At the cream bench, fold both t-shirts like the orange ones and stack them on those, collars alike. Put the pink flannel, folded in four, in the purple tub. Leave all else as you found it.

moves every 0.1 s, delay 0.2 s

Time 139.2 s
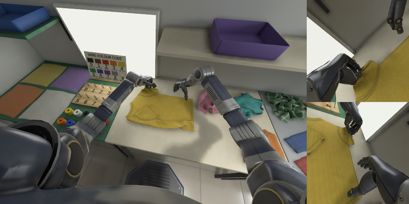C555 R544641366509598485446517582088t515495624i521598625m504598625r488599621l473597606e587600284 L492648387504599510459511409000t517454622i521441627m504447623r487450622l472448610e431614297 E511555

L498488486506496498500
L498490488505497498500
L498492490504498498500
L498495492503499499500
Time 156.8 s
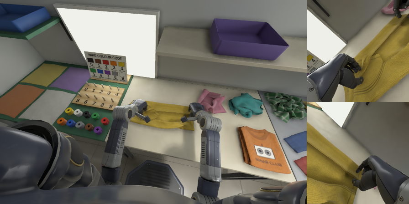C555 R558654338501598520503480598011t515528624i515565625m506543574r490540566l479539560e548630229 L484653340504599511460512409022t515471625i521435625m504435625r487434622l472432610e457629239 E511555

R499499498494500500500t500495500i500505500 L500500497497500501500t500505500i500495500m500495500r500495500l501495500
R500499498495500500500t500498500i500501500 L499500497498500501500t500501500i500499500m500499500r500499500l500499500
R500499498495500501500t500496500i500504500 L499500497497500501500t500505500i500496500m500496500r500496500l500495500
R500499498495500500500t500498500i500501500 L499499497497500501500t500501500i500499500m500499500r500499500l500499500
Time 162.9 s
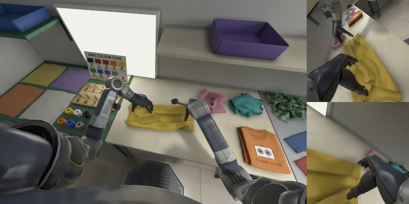C555 R552645335500600500540500591096t515490624i521603625m503604625r487605622l472601604e577625248 L482644337499600500400499510095t515508624i521398626m503398626r487398622l473401605e431624278 E511555

R497503498501506500500 L500503502500518500500m500499500
R497503498501505500500 L500503502500518500500t500501500i500498499r500499500
R497503498500505500500 L501504502500517500500l500499500
R496506498500505500500e501498505 L501506502501517500500
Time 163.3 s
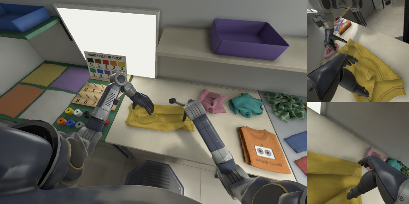C555 R551646335500600500548500588096t515490624i521604625m504604625r487605622l472601604e576626249 L483646338500600500407500536096t515509624i521398625m504397625r487397622l472398604e429620286 E511555

R497509498500505500500 L501510502501518500500
R497513498500505500500 L501513502500516500500
R497516498500504500500 L501516501500514500500
R498515498500503500500 L500515500500511500500
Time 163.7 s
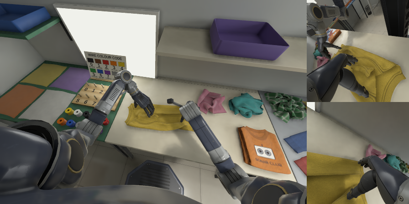C555 R549650335500600500555500584096t515490624i521604625m504604625r487605622l472601604e575626250 L483649340500600500420500560096t515510624i521397625m504397625r487396622l472399604e429616293 E511555

R498512497500502500500 L500512500500508500500
R499507498500501500500 L501507500500505500500
hold
hold
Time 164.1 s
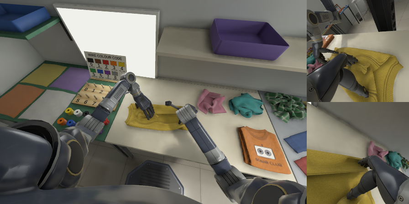C555 R548656334500600500558500581096t515490624i521604625m504604625r487605622l472601604e573627248 L483656340500600500430500571096t515510624i521397625m504397625r487396622l472399604e430614297 E511555

hold
Rm499500500
R500500502500498500500 L499499497500498500500
R500500505500496500500 L499499495500496500500
R499499508500494500500 L499500492500493500500
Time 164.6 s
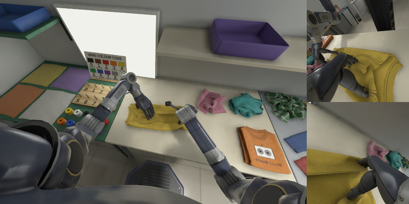C555 R548656334500600500558500581096t515490624i521604625m504604625r487605622l472601604e573627248 L483656340500600500430500571096t515510624i521397625m504397625r487396622l472399604e431614297 E511555

R499499510500491500500 L499500490500491500500
R499500513500489500500 L499499488501489500500
R498500515501487500500 L499500486501487500500e496511478
R496499515501486501500 L499500485500487500500e498511476
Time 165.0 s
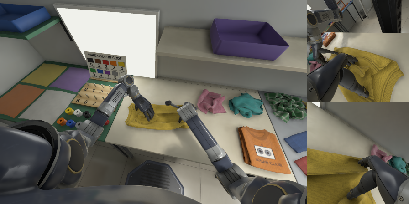C555 R548656338500600499549500587096t515490624i521604625m503604625r487605622l472601604e575626250 L483656337500600500422500563096t515510624i521397625m504397625r487396622l472399604e430617292 E511555

R496499515500487501500m501500501 L499500485499487500500
R495499515500487500500 L501499484500487500500
R493500514500486500500 L502500484500486500500
R492500513500486500500 L502500484500486500500
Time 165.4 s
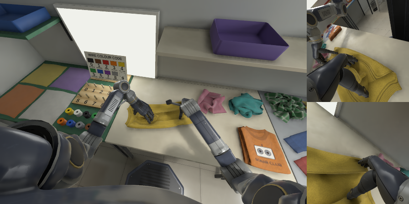C555 R546656346500600500530500595096t515490624i521604625m504604626r487605622l472601604e578623254 L482656331500600500411500546096t515510624i521397625m504397625r487396622l472399604e429622282 E511555

R492500513501487500500m500501500e510491513 L502499485500487500500
R492500512501487500500m500501499 L503499485500487500500
R491500511500487501500 L504500485500487501500
R490499510500488501500 L504500486500489501500
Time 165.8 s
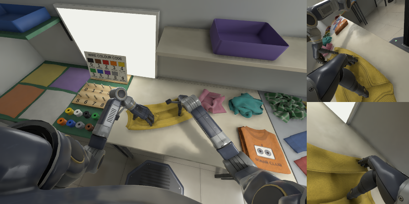C555 R543656352501600500510500600096t515490624i521604625m504604626r487605622l472601604e582620260 L483656324500600500404500527096t515510624i521397625m504397625r487396622l472399604e434628269 E511555

R492499508500490500500 L503499488500491500500
R494499505500493500500 L502499491500493500500
R495499503500495500500 L502500493500495500500
R497500502 L501500496500497500500
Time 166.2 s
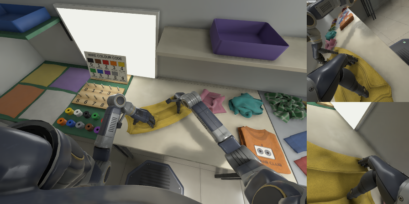C555 R539656356500600500493500600096t515490624i521604625m504604625r487605622l472601604e584617265 L485656319500600500401500511096t515510624i521397625m504397625r487396622l472399604e443630257 E511555

R499500500
hold
hold
Rm500499500
hold
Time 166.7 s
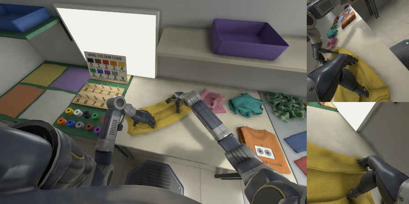C555 R538656357500600500490500599096t515490624i521604625m504604625r487605622l472601604e585616266 L485656318500600500400500507096t515510624i521397625m504397625r487396622l472399604e446631253 E511555

hold
Le503501501
hold
Le504500501
hold
L501501499
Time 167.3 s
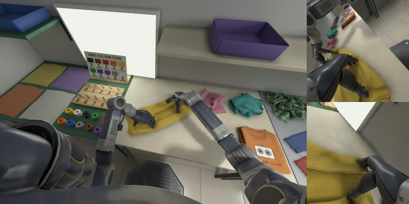C555 R538656357500600500490500599096t515490624i521604625m504604625r487605622l472601604e585616266 L485656318500600500400500507096t515510624i521397625m504397625r487396622l472399604e447631254 E511555

L500502499
R499500500 L500502498500499500500
R498500501500498500500 L501501497500497500500
R497500502500496500500 L503501494500494500500m500499500
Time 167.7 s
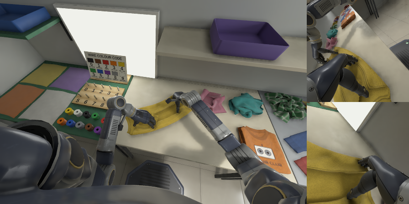C555 R538656357500600500490500599096t515490624i521604625m504604625r487605622l472601604e585616266 L485656318500600500400500507096t515510624i521397625m504397625r487396622l472399604e448631253 E511555

R494500503500494500500m500501501 L505501489500490500500
R491499505500491500500 L507500486500486501500
R489499505500490500500 L508500484500485501500m500499501e514495469
R489500504500490501500 L508501484500485500500
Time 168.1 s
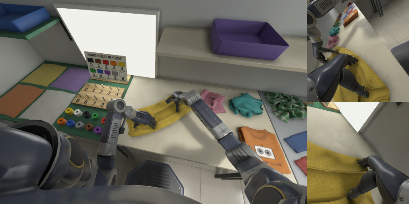C555 R537656358500600500485500599096t515490624i521604625m504604625r487605622l472601604e585615268 L487656315501600500400501497096t515510624i521397625m504396625r487396622l472399604e451630248 E511555

R489500503500491501500 L507501486500486500500
R489500503500492500500 L507500488500487501500
R490500503500492500500m501500499 L508501488500487501500m501501500
R490500502500491500500 L509501488499487500500
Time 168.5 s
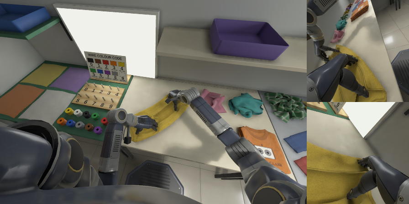C555 R532656360500600500470500595096t515490624i521604625m504604626r487605622l472601604e585612272 L490656310501600500403501475096t515510624i521397625m503395626r487396622l472399604e458627234 E511555

R489499502500491500500 L509501489499488500500e504489477
R489499502500492500500 L509500490500488501500e500489478
R489500501500492500500m500499500 L509500490500488501500e497490479
R488500501500492500500 L509501489500488500500e493491481
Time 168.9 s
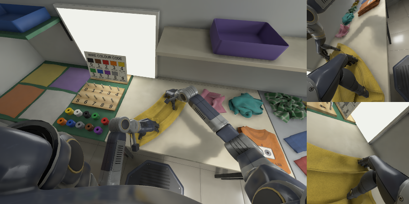C555 R527656362500600500458500591096t515490624i521604625m504604625r487605622l472601604e584610275 L493656305501600500410501456096t515510624i521397625m504396625r487396622l472399604e461623223 E511555

R489499501500492500500 L509501490500487500500m501501500e491491482
R488499500500492500500m500500501 L509501491500487500500e494490484
R488500499500492500500 L510501491499488500500e497490486
R488500499500492500500 L511501491499488501500e497491488
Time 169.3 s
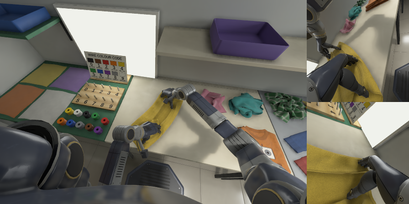C555 R523656363500600500447500585096t515490624i521604625m504604625r487605622l472601604e583608279 L497656301500600500420501440096t515510624i521397625m504396625r487396622l472399604e459618213 E511555

R488500499500492500500 L510501492500487501500i499501500e495492490
R488500499500492500500 L510501492500487500500i499502501e495494491
R487500498500492500500e497494508 L511501492499487500500i500503501e497495493
R488499498500492500500 L510501493499488500500i500504501m500502501e499496496
